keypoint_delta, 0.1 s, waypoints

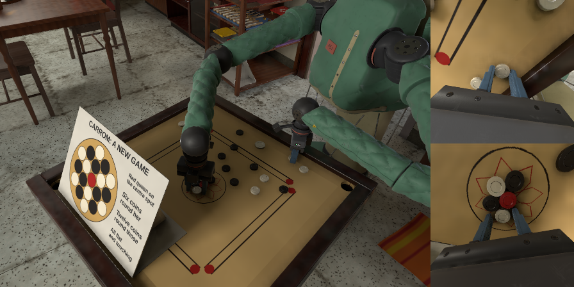R -46 807 688, 0 100 0, 97 0 -25, 43. L 307 806 849, 0 100 1, 27 0 96, 32. Base. Camera 819, 1 66 75, 100 -2 0

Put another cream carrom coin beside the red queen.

R501500499504500499495500502 L500500500497500491502499508 B500500500
